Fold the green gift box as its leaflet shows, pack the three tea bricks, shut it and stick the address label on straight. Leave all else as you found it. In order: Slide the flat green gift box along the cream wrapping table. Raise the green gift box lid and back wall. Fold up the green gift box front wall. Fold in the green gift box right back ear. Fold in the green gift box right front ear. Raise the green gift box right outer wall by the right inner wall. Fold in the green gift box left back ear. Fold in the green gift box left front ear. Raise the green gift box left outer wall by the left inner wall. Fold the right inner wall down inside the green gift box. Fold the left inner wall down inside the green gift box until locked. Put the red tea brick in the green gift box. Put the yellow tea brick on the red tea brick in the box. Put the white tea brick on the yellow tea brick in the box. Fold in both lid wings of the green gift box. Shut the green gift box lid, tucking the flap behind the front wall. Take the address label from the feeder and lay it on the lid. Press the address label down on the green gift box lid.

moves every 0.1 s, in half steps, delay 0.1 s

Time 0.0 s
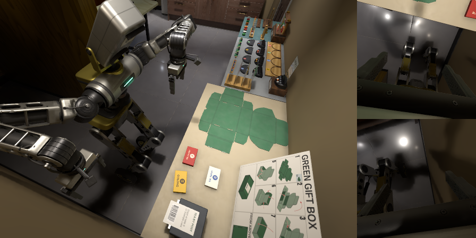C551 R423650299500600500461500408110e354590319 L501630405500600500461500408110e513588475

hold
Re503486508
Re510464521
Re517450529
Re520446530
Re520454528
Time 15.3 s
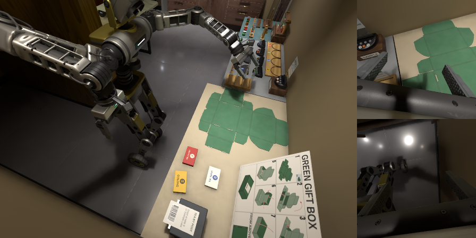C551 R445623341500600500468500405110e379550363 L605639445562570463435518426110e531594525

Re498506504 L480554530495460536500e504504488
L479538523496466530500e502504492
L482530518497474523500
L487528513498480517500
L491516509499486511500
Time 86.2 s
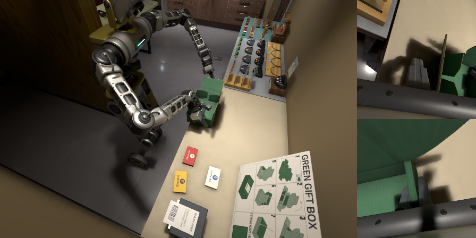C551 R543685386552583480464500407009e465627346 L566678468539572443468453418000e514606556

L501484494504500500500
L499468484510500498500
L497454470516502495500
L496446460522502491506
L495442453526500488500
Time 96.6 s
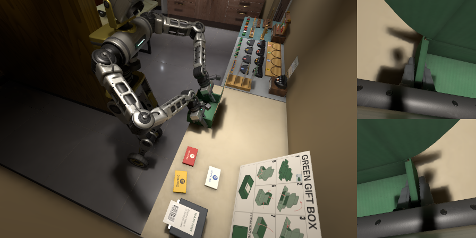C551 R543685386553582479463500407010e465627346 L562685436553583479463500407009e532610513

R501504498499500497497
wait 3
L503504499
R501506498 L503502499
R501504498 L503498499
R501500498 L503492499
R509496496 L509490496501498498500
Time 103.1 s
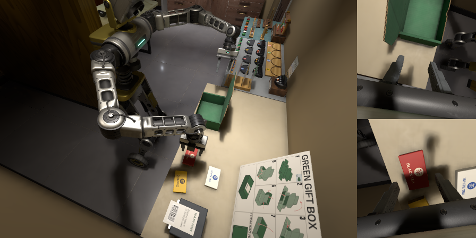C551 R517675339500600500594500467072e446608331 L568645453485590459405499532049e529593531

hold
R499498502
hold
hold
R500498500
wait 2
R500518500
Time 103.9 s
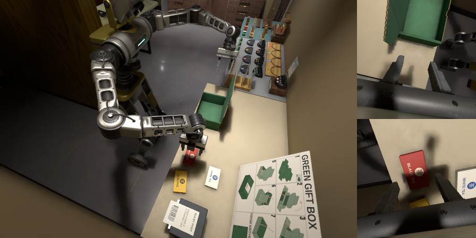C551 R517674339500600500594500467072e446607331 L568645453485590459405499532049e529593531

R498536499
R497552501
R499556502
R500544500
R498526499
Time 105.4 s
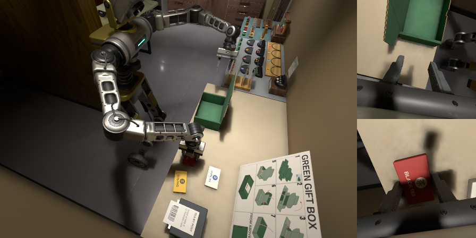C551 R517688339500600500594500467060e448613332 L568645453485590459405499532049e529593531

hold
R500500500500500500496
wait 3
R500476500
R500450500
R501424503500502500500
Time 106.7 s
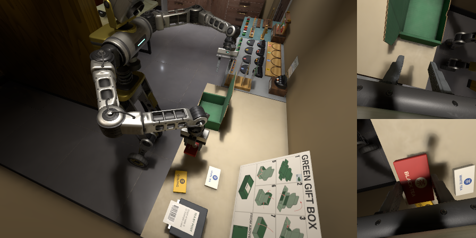C551 R519665345500600500590500456056e450605331 L568645453485590459405499532049e529593531

R528486561501538498500
R528486561500538500500
R528488561500538500500
R528488561500538500500
R526490560500538500500
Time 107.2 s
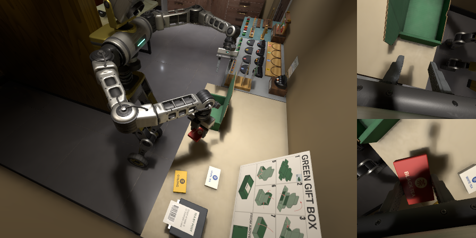C551 R527662361500600500568500427056e461605337 L568645453485590459405499532049e529593531

R528492561501538498500e542496528
R528494561501538498500e543496531
R528496561500538500500e542500532
R528498559500538500500e541502534
R528496559500538500500e538498535
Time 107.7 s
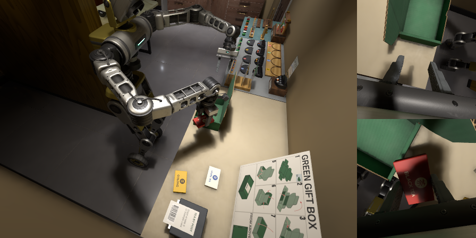C551 R535660378500600499538500407056e472605345 L568645453485590459405499532049e529593531

R528496559501538498500
R528498561501538498500
R528500561500538500500
R528500559500538500500
R528498559500538500500
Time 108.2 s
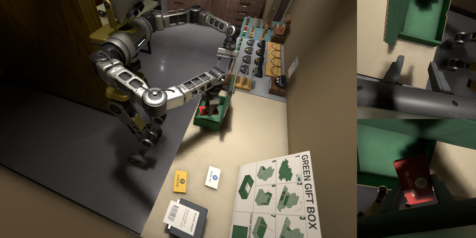C551 R543659394500600499502499400056e483606357 L568644453485590459405499532049e529594531

R528498561500538500500
R528502559501538498500
R528510552501534498500
R520526530500520500500
R513536509500508500500
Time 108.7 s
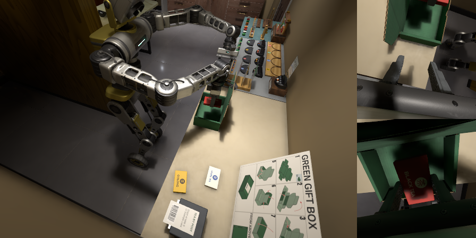C551 R550660408500600500471500404056e490607369 L568644453485590459405499532049e529594531

R507526499
hold
hold
hold
R498516499
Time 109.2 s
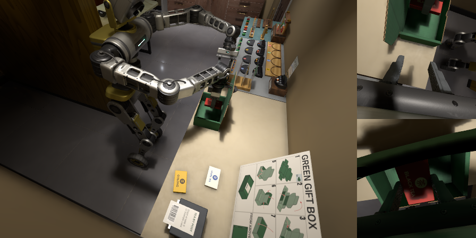C551 R552665410500600500467500405056e491609371 L568644453485590459405499532049e529594531

R498536499e499510502
R499560497
R500574500
R500572500
R500558500
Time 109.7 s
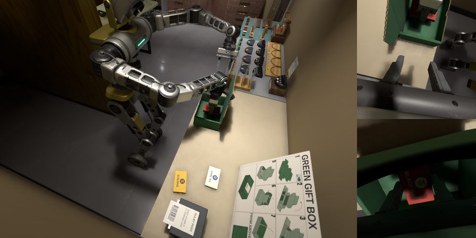C551 R552681409500600500468500405056e490616374 L568645453485590459405499532049e529593531

R500540500
R500522500
R500508500
hold
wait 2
R500502500500500500518
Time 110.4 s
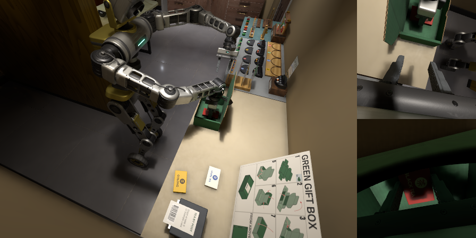C551 R552687410500600500468500405056e490619375 L568644453485590459405499532049e529593531

hold
hold
hold
R500496500
R498476499
R498452499
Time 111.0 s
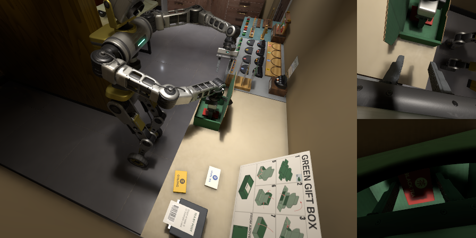C551 R552687410500600500468500405074e490619375 L568644453485590459405499532049e529593531

R497424501e505460482
R495406502e504450479
R492406494500504500500
R487418482500508500500
R478446455500518500500
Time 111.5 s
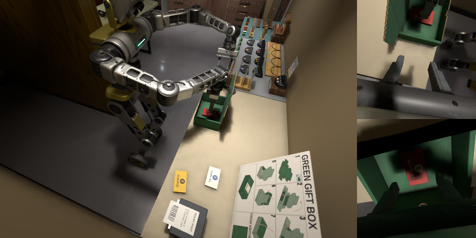C551 R550665409500600500466500406074e489607368 L568644453485590459405499532049e529593531

R466474429501526503500
R459492412501532503500
R457500407500536500500e446500426
R457502404500536500500e439494426
R456504401500536500500
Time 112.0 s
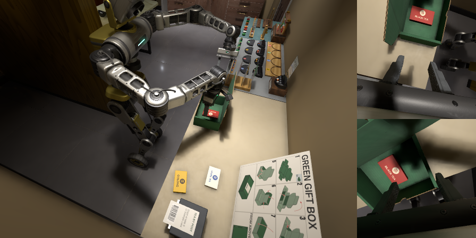C551 R540659388500600500441500419074e476606349 L568645453485590459405499532049e529594531

R457504402499536502500
R457502404499536502500
R457504404500536500500
R457504402500536500500
R459504403500536500500
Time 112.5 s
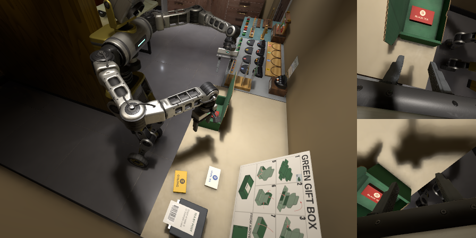C551 R527660361500600500417500444074e458607335 L568644453485590458405499532049e529594531

R459504403500536500500e443490471
R459506403499536502500
R460504401500536500500
R460506401500534500500
R460506401500536500500
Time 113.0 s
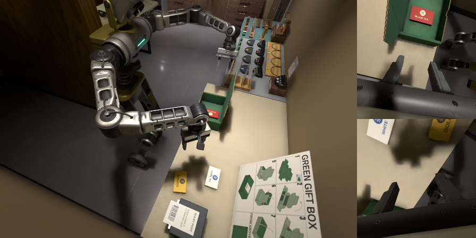C551 R516661334500600500403500475074e442605329 L568644453485590459405499532049e529593531

R459506403500536500500
R460508406500534500500
R468524421497528501500
R477544444497522501500
R488554471e497508501
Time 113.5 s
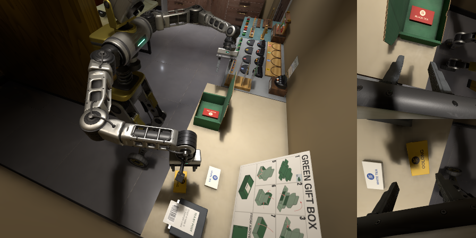C551 R505666310500600500400500506074e435606328 L568644453485590459405499532049e529593531

R496550491
R502528501500500500500
hold
hold
hold
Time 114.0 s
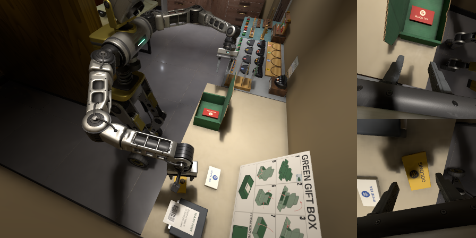C551 R504674308500600500400500509074e436608328 L568644453485590459405499532049e529593531

R499518502
R498536504500502500500
R497552505
R498556504500502500500
R499544502
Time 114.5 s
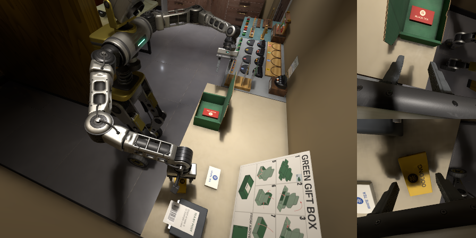C551 R504684309500600500401500510074e437611329 L568644453485590459405499532049e529593531

R499528502
hold
hold
R501500498
R501500498500500500496
R500500500
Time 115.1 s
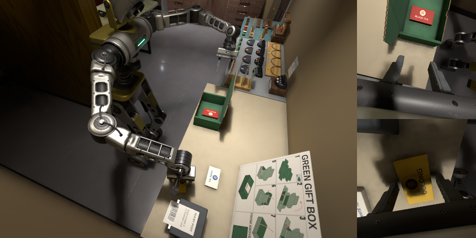C551 R504688309500600500401500510074e438613329 L568644453485590459405499532049e529593531

R500500500500500500496
R500500500500500500496
R500500500500500500496
R500500500500500500496
R500500500500500500496
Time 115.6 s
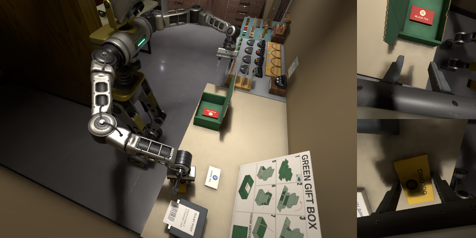C551 R504688309499600500401499510061e438613329 L568644453485590459405499532049e529593531

R500500500500500500496
R500500500500500500496
R500500500500500500496
R500500500500500500496
hold
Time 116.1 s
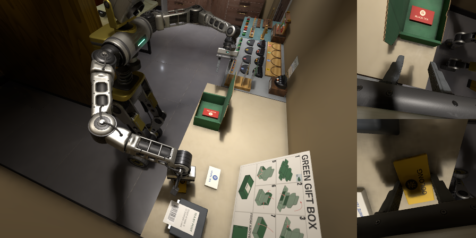C551 R504688309499600500401499510056e438613329 L568644453485590459405499532049e529593531

R500500500500500500496
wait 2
R500478500
R500452500
R501426503
R505414512500496500500
R512422530500488500500
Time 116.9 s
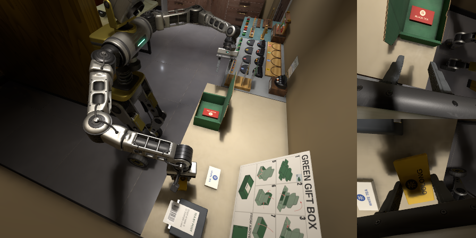C551 R504673310500600500400500509056e435608328 L568644453485590459405499532049e529593531

R521442551500480500500e510478498
R531464572500474500500
R539480587500468500500
R542488595502464501500
R543488598502464501500
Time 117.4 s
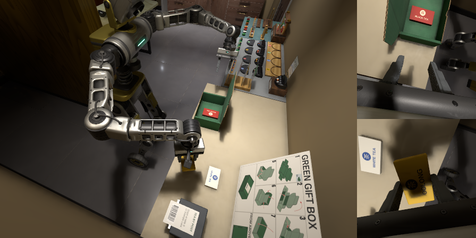C551 R512664327500600499401500486056e439605328 L568644453485590459405499532049e529593531

R543488598500464500500
R541488597500464500500e551500519
R541488597500464500500e554498523
R542490595500462500500e560498528
R543492596503462499500e562502533
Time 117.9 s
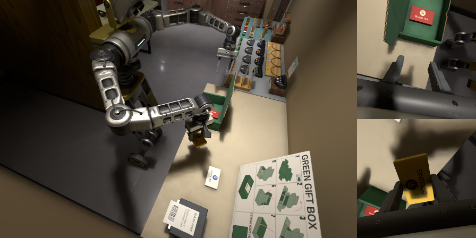C551 R525661356500600499414499450056e457606335 L568645453485590459405499532049e529593531

R543494596503464499500e563502539
R542496595500464500500e565498544
R543496596500464500500
R545496597500464500500
R543498596500464500500
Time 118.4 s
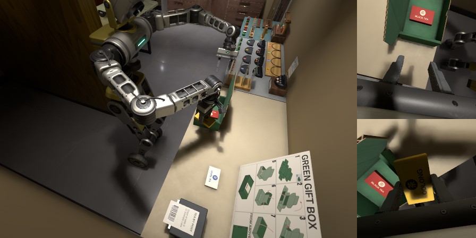C551 R536660380499600500433500426056e471606344 L568645453485590459405499532049e529593531

R543498596501464498500
R544500594501464498500
R542502590500466500500
R540510581500470500500
R528524550501480498500
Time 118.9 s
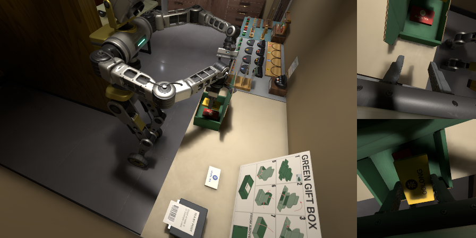C551 R549660405499600500462499408056e487607364 L568644453485590459405499532049e529593531

R514536516e511512523
R505526498e501502503
hold
L499500502
hold
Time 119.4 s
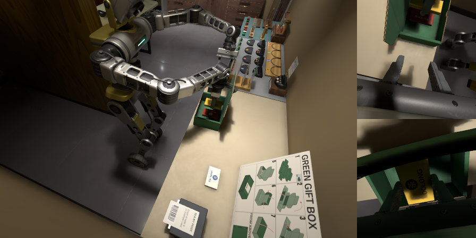C551 R552665410500600500467500406056e491608371 L568644453485590459405499532049e529593531

R500502500
R500514500
R500530500
R500550500
R500564500
R500560500
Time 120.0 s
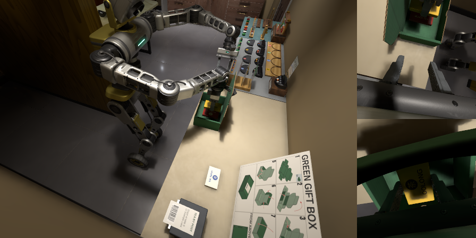C551 R552672409500600500467500406056e491611372 L568644453485590459405499532049e529593531

R500546500
R498530499
R500518500
hold
R500502500
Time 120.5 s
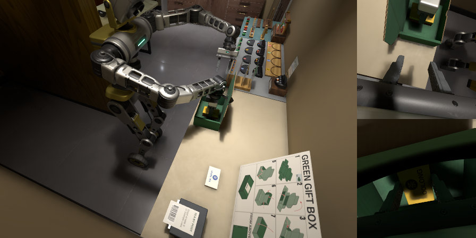C551 R552683409500600500467500406056e490617374 L567644453485590459405499532049e529593531

hold
hold
R500502500500500500518
hold
hold
hold
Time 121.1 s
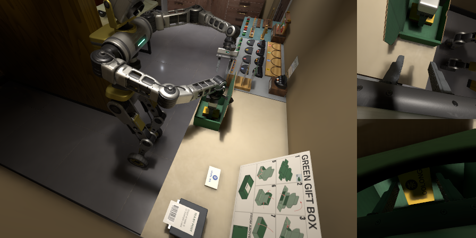C551 R552684409500600500467500406074e490617374 L568645453485590459405499532049e529593531

R498488499
R497466501
R497438501
R497412501
R491408491500500500503e499452475
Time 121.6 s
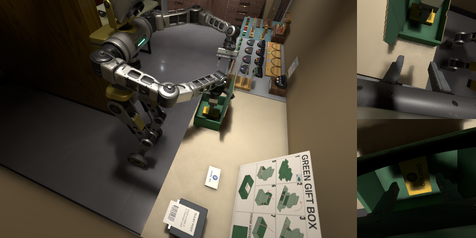C551 R551671409500600500467500406074e490612371 L568644453485590459405499532049e529593531

R485422477499500497500
R475450452498500495508
R465478427496500494500
R458494410496500491508
R457502404496500489500
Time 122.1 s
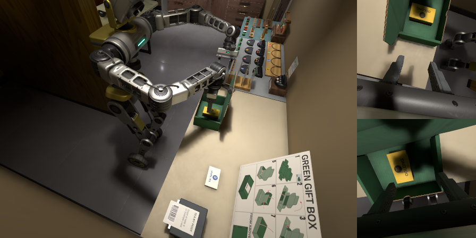C551 R543659394506600497467499406093e481606354 L568645453485590458405499532049e529593531

R457504404498500490508e429498424
R457504404497502492500e425492431
R462504402496502491506
R471502402496500491500
R482502402496500491503
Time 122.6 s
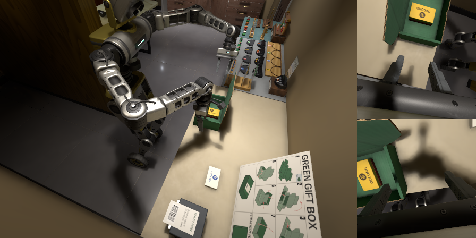C551 R533660370515599494466500406107e464605339 L567645453485590459405499532049e529593531

R495504399496500489500
R507504398498502490500
R518504397497502492500
R527504397496500491500
R532504397496500491500e496498498
